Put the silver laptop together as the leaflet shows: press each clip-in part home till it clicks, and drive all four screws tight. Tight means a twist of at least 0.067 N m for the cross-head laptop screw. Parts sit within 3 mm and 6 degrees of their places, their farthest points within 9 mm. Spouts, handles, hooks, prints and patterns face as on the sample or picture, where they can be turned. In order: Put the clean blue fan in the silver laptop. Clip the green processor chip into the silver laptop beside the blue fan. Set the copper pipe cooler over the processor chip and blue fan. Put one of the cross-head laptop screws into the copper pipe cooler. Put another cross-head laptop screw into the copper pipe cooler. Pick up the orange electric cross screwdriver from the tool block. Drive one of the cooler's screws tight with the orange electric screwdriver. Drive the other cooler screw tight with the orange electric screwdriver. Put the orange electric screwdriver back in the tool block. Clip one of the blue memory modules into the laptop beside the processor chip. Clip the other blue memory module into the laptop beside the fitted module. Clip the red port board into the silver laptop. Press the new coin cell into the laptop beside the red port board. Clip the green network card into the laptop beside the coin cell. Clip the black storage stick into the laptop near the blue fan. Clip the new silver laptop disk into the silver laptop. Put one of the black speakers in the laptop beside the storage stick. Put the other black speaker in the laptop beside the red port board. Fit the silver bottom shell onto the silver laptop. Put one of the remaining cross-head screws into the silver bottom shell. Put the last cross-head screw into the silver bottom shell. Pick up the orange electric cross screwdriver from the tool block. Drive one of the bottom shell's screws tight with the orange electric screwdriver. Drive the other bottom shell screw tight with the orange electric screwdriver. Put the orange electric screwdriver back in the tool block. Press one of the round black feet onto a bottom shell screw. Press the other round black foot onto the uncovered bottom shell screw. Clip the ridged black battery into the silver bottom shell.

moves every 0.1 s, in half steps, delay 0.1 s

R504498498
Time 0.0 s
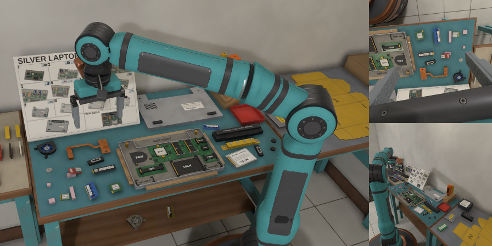C538 R456678466500600500412500452110

R527486508501504502500
R563470521503512501500
R599456534505520502500
R617450540506524504500
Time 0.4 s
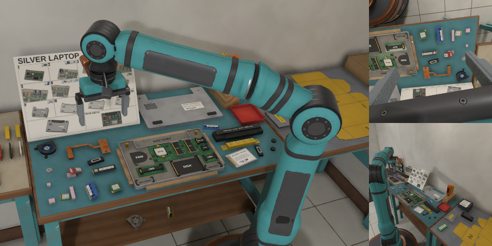C538 R461676468500600501411500455110

R621456540506524504500
R622460542507524501500
R624466541507524501500
R625470543507526501500
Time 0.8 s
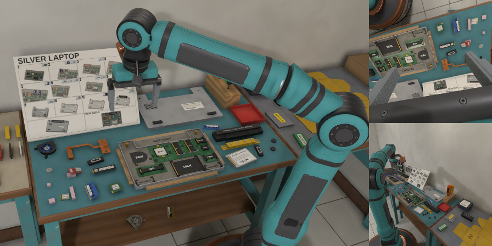C538 R481669475498600504405500468110

R627476544507526501500
R629482543507526501500
R629488543509524501500
R629492543508524499500
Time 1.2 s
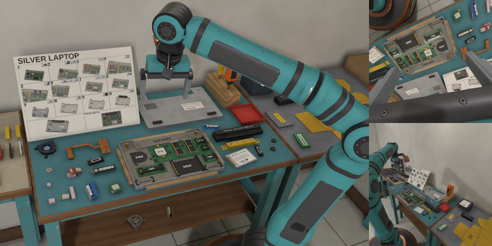C538 R504665484498600508401499485110

R629498543508526499500
R627502544508526499500
R626508542508526499500
R626512542508526499500
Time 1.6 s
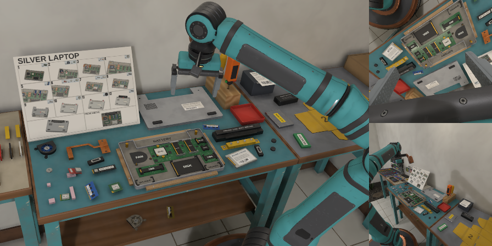C538 R523665490499599512400500498110

R626520542508526499500
R625526543508524499500
R601522533508518499500
R561514520506512498500
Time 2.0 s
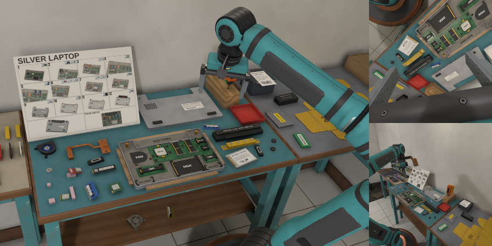C538 R544668497501599516401499512110

hold
hold
hold
hold
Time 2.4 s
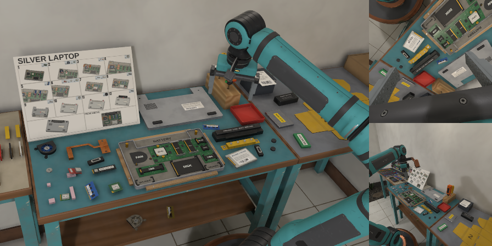C538 R549670499503598517401500516110

hold
R493498499500498500500
R461496495504486500500
R424492491511474500500
R389490488517462499500
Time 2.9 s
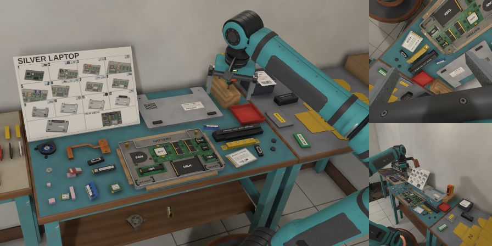C538 R546669499502598519401500512110

R370490485520456500500
R357492485520452502500
R353492482519450503500
R351496481519450505500
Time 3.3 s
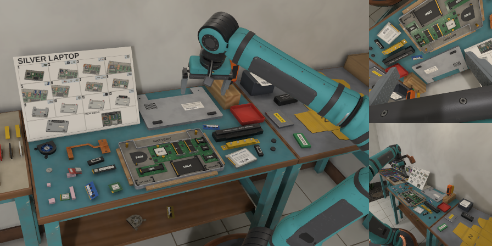C538 R522668496495595531401500483110

R351500481518452507500
R353512480519452509500
R357526480517452510500
R365550479517454510500
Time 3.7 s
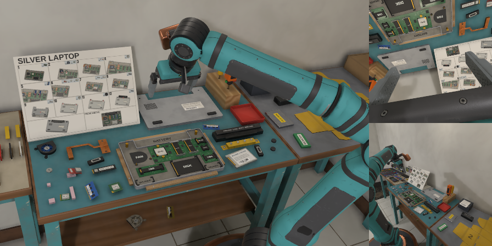C538 R497669493482591538410501457110

R375570481515458511500
R407566485510470509500
R446542490505482507500
hold
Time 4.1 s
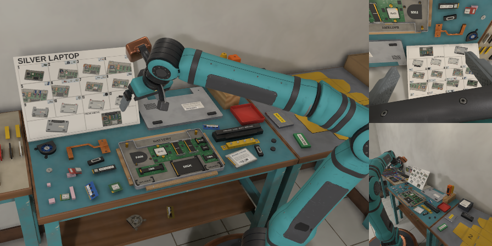C538 R480680491471587540420501440110

hold
hold
hold
hold
hold
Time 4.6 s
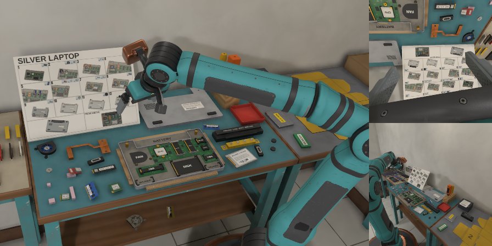C538 R479680491470587539420500439110

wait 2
R460494508496478495462
R416492518489454489500
R380492529487434484500
R371494533485430480500
R372494532487428479500
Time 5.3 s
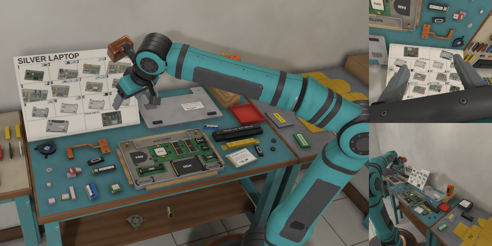C538 R469679493468590529434500425072

R374494531489428479500
R377496532491428480500
R380498534493430479500
R380508535495430478500
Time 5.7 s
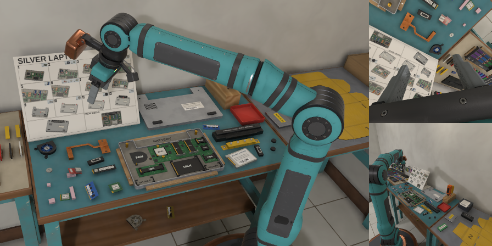C538 R445679500473596508475501403072

R385520536497432477500
R393544534500436480500
R405568532503444481500
R420590527505452485500
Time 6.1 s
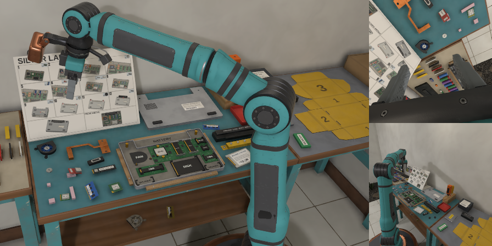C538 R427682505483599498510500401072

R431604522503458488500
R443612520504464490500
R451618517502470490500
R457622516503474492500
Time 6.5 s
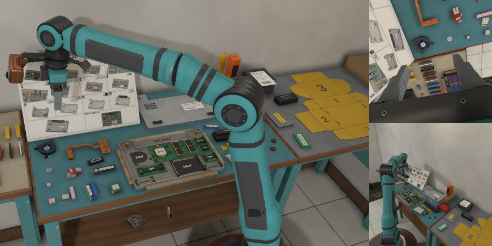C538 R413701510493600497538500408072

R462626514503478492500
R468626511504480494500
R470628511505480496500
R473628509503482497500
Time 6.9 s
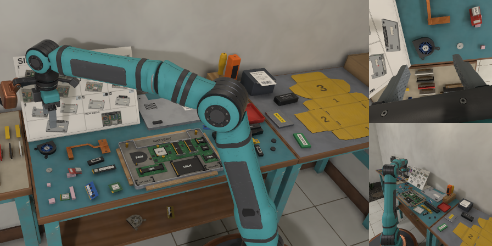C538 R407720512497600498549500413072

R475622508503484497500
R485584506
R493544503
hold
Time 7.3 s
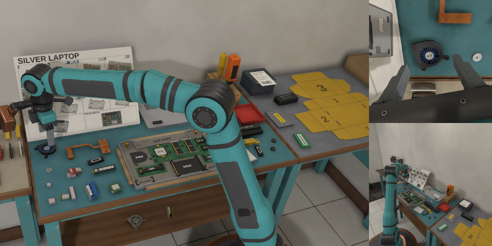C538 R402742514500600500557500418072

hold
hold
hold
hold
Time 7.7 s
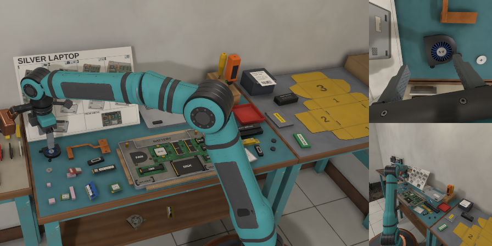C538 R402742514500600500557500418072

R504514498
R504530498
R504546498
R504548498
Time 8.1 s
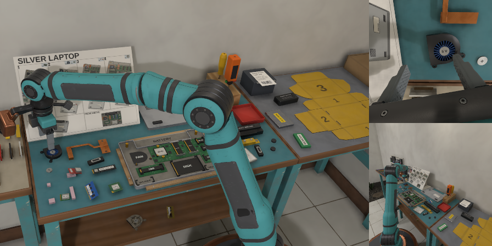C538 R402744514500600500557500418072

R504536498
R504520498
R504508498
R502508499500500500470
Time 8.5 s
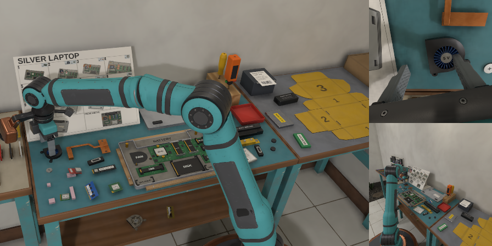C538 R402750514500600499557500418072

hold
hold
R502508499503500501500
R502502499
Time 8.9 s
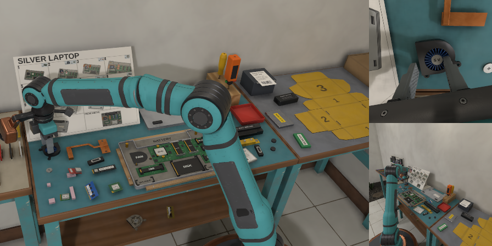C538 R402750514501600499557499418042

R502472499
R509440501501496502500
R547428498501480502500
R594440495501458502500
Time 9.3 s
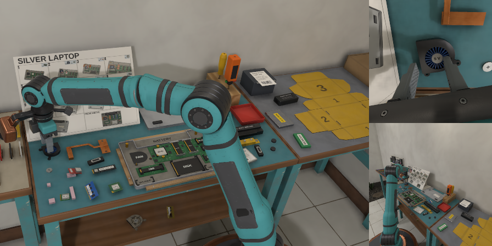C538 R402748514501600500557499418042

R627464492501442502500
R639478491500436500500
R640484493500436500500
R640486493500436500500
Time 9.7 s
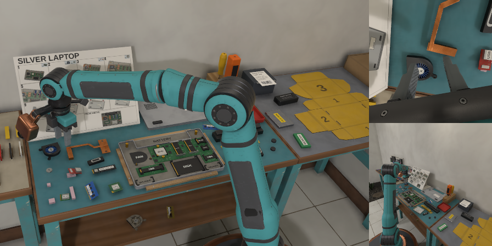C538 R422740513500600500581500441042

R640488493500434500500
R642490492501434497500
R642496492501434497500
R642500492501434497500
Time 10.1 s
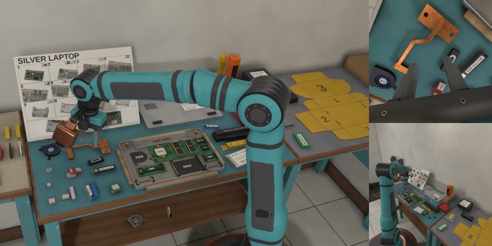C538 R446738512500600500597500475042

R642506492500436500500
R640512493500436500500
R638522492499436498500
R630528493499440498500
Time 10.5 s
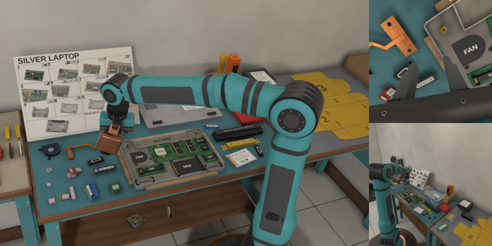C538 R466739510499600500600501509042

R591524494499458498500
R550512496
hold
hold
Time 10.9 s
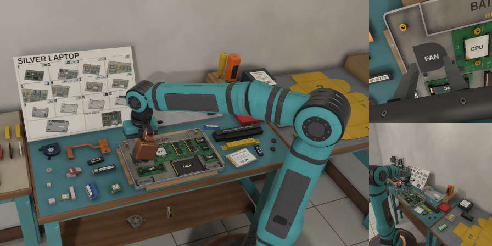C538 R483744509499600500593501536042

hold
R460486502500520500530
R416474503500542500500
R380468505500558500500
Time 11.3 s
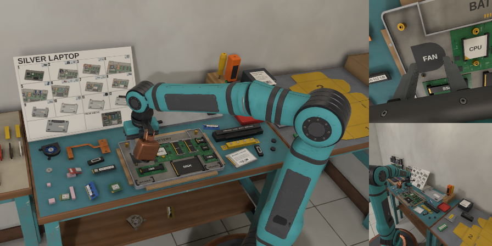C538 R483743509500600500594500534042

R371470502500564500500
R371472502501564502500
R370476501501566502500
R369482503501566502500
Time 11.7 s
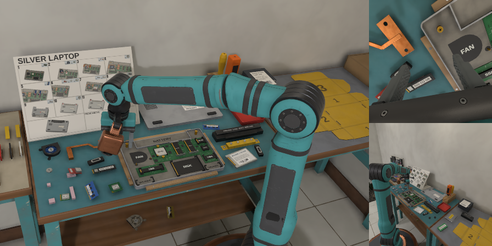C538 R459738510500600500600500495072

R368488501501566502500
R369494503500566500500
R369500503501566502500
R369506503501566502500
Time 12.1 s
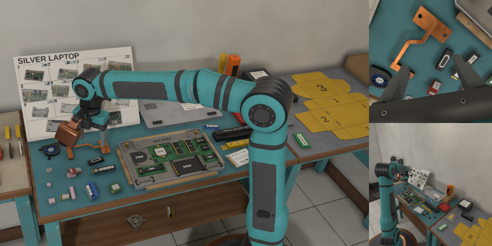C538 R439737511501600500592499462072

R371514502501566502500
R371522502501564502500
R380528503501560502500
R416524503501542502500
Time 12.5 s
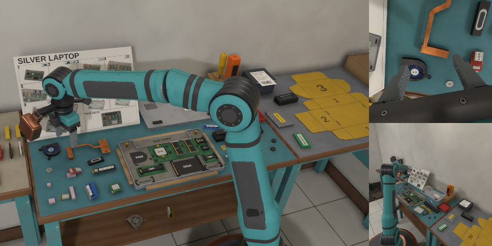C538 R414739512501600500568500427072

R457512501
hold
hold
hold
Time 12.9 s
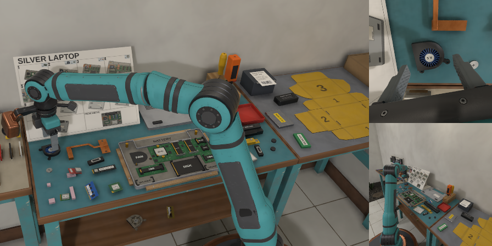C538 R406742512500600500557500418072

hold
R503520501498510501500
R501540502498518501500
R502550504500518500500
R501544502
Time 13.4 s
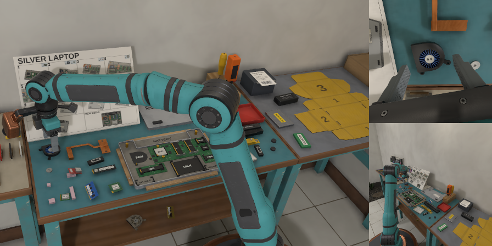C538 R406745512500600500553500415072

R502528499
R504516498
hold
R502500499500500500470
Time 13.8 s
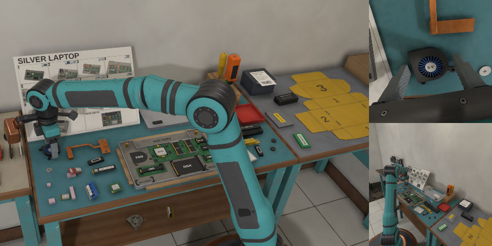C538 R406751512500600500550500413072

hold
hold
hold
R502490499
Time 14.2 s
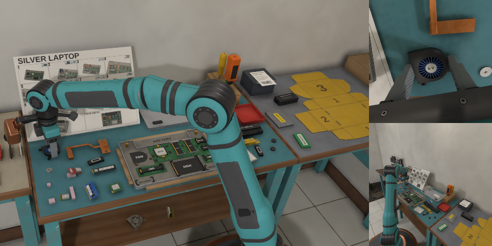C538 R406752513500600500549500413056

R502460499
R511428500500496500500
R547424498501478502500
R587444496498456501500
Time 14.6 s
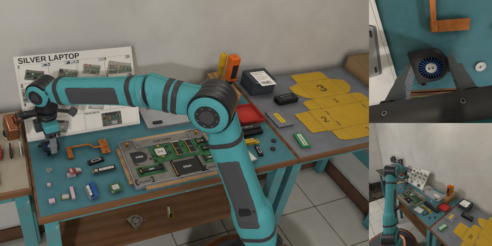C538 R406745513500600500550500414056

R620468495498438501500
R632478494500432500500
R635484495500430500500
R635486495500430500500
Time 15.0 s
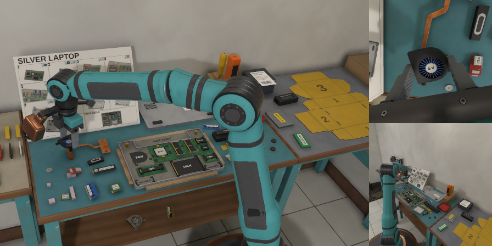C538 R425740512500600500577500436056

R635488495499430498500
R637492494501430497500
R637496494501432497500
R637500494500430500500
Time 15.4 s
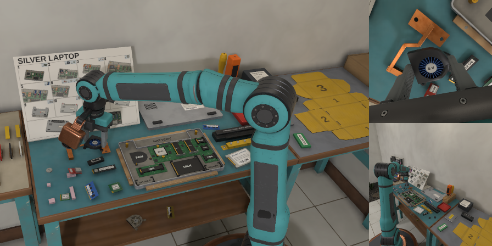C538 R447738511500600500596500472056

R635506495500430500500
R633512496500430500500
R632522494501432497500
R624528495501438497500
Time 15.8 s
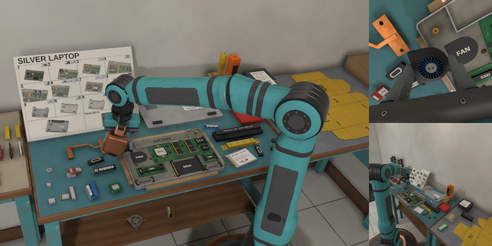C538 R472740510499600500599501517056

R587522496499456498500
R547512498
hold
hold
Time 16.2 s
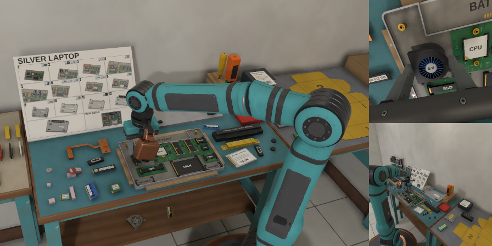C538 R483744509500600499593500536056

hold
hold
R502514499
R500528500
R500534500
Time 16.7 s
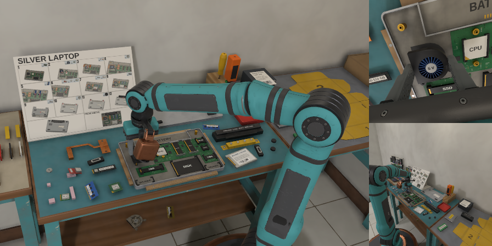C538 R483745509500600499593500536056

R500524500
R502512499
hold
hold
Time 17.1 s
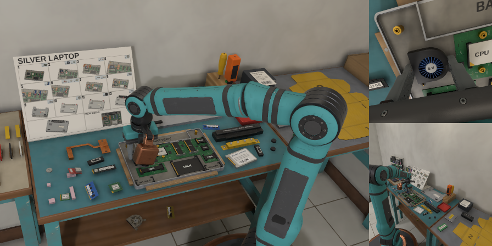C538 R483749510500600500593500536056

R502500499500500500510
R502500499500500500509
hold
hold
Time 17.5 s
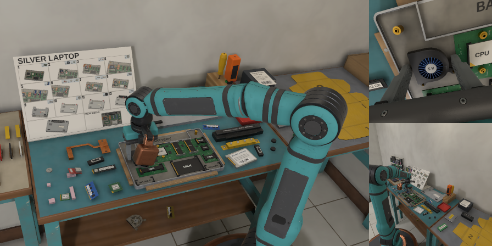C538 R483749510500600500593500536066

R502490499
R502460499
R500430496500504500500
R492430475500526500500
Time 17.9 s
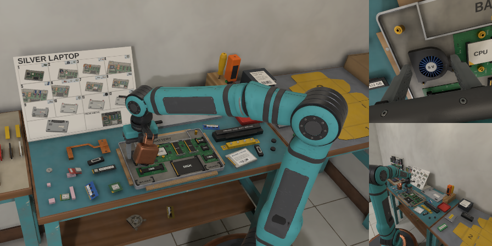C538 R483745509500600500594500535065

R482454451500552500466
R472482434500572500500
R469492426500580500500
R469494426501584502500
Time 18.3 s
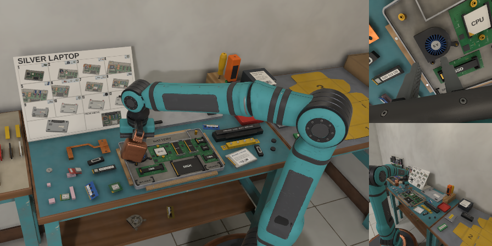C538 R479739501501600500600499502031

R471494426501584502500
R471496426501584502500
R470498424498582501500
R468502424498582501500
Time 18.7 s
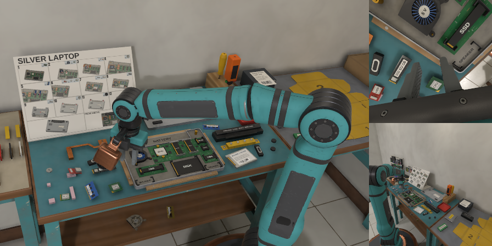C538 R474739490500600501592500460031

R468506424498582501500
R469512426500584500500
R472518429501580502500
R481514449501556502500
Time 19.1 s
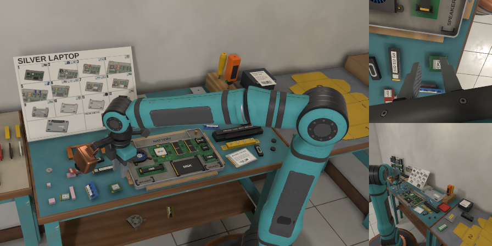C538 R468740477501600500562500422031

R491508473499530503500
R499500492
hold
hold
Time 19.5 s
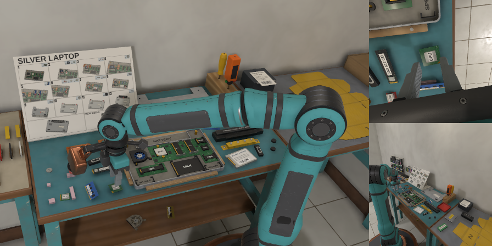C538 R466742473500600500546500411031

R502526499
R502550499500500500500
R504554498
R504534498
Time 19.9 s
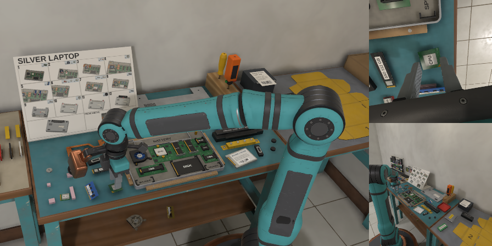C538 R466747473500600500546500411031

R504512498
hold
hold
R502498499500500500477
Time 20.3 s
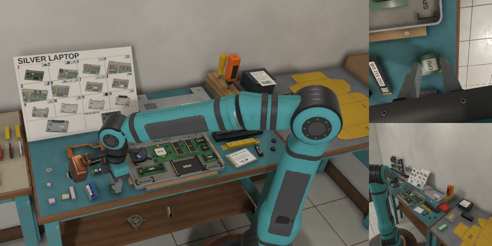C538 R466750472500600500546500411031

hold
hold
hold
R502492499
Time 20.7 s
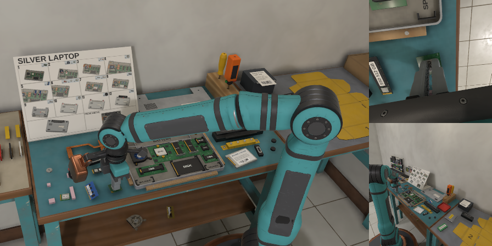C538 R466750472500600500546500411007

R502462499
R507430506
R530428535500502500500
R557450569500506500500
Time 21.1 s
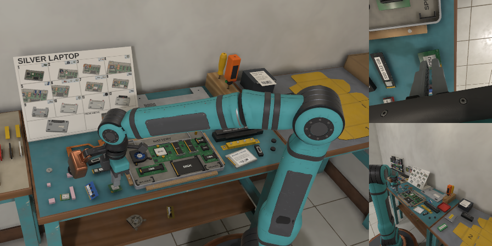C538 R467742474500600500546500411007

R577476595500508500500
R586488605500508500500
R587492609502508499500
R587496609502508499500
